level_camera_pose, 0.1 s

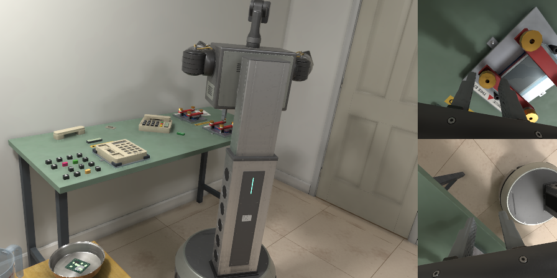R 380 597 1972, 0 100 0, 26 0 -97, 36. L 158 618 2081, 0 100 1, -24 1 -97, 36. Base. Camera 692, 4 35 94, 99 -10 0
R595649743500600500526500403036 L539654770500600501476501403036 B500500500

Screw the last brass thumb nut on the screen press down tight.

L537648769500600500476500403036
